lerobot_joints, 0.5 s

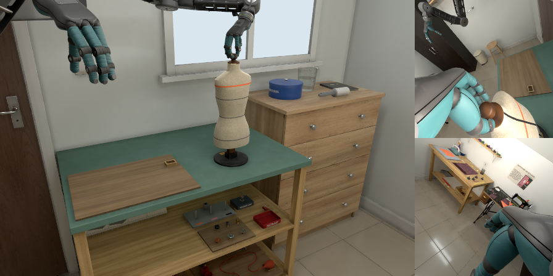R joints 14 26 -12 136 14 -109 40, 456 -232 553, 2 7 -100, 97 -25 0, 96, tips 15 -12 123, 21 106 124, 4 106 125, -13 107 122. L joints 22 76 -20 68 -70 103 66, 394 591 485, 0 1 -100, 18 98 1, 36, tips 15 -21 124, 23 -72 125, 6 -72 125, -10 -41 62. Torso joints 688. Base. Camera 896 -635 649, -42 82 -38, 89 45 -1
{"right_j1.pos": 14.1, "right_j2.pos": 25.9, "right_j3.pos": -11.9, "right_j4.pos": 136.4, "right_j5.pos": 13.8, "right_j6.pos": -108.9, "right_j7.pos": 40.2, "right_grip.pos": 100, "right_thumb_x.pos": 14.9, "right_thumb_y.pos": -12.0, "right_thumb_z.pos": 123.1, "right_index_x.pos": 21.1, "right_index_y.pos": 105.6, "right_index_z.pos": 124.2, "right_middle_x.pos": 4.0, "right_middle_y.pos": 106.3, "right_middle_z.pos": 125.3, "right_ring_x.pos": -12.5, "right_ring_y.pos": 106.7, "right_ring_z.pos": 121.6, "left_j1.pos": 21.6, "left_j2.pos": 75.5, "left_j3.pos": -20.1, "left_j4.pos": 67.7, "left_j5.pos": -70.3, "left_j6.pos": 103.3, "left_j7.pos": 65.7, "left_grip.pos": 37, "left_thumb_x.pos": 15.3, "left_thumb_y.pos": -21.4, "left_thumb_z.pos": 124.1, "left_index_x.pos": 23.4, "left_index_y.pos": -72.0, "left_index_z.pos": 125.4, "left_middle_x.pos": 6.0, "left_middle_y.pos": -72.0, "left_middle_z.pos": 124.8, "left_ring_x.pos": -9.9, "left_ring_y.pos": -40.6, "left_ring_z.pos": 61.9, "t1.pos": 687.9, "forward.pos": 0.0, "left.pos": 0.0, "turn_left.pos": 0.0}

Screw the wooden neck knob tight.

{"right_j1.pos": 14.0, "right_j2.pos": 25.9, "right_j3.pos": -11.9, "right_j4.pos": 136.4, "right_j5.pos": 13.8, "right_j6.pos": -108.9, "right_j7.pos": 40.2, "right_grip.pos": 100, "right_thumb_x.pos": 14.9, "right_thumb_y.pos": -12.0, "right_thumb_z.pos": 123.1, "right_index_x.pos": 21.1, "right_index_y.pos": 105.6, "right_index_z.pos": 124.3, "right_middle_x.pos": 3.9, "right_middle_y.pos": 106.3, "right_middle_z.pos": 125.3, "right_ring_x.pos": -12.6, "right_ring_y.pos": 106.7, "right_ring_z.pos": 121.6, "left_j1.pos": 3.7, "left_j2.pos": 98.8, "left_j3.pos": -30.4, "left_j4.pos": 79.6, "left_j5.pos": -35.2, "left_j6.pos": 67.1, "left_j7.pos": 79.4, "left_grip.pos": 39, "left_thumb_x.pos": 15.5, "left_thumb_y.pos": -20.9, "left_thumb_z.pos": 124.1, "left_index_x.pos": 23.4, "left_index_y.pos": -72.5, "left_index_z.pos": 125.4, "left_middle_x.pos": 6.0, "left_middle_y.pos": -73.2, "left_middle_z.pos": 124.8, "left_ring_x.pos": -9.9, "left_ring_y.pos": -40.4, "left_ring_z.pos": 65.4, "t1.pos": 687.9, "forward.pos": 0.0, "left.pos": 0.0, "turn_left.pos": 0.0}
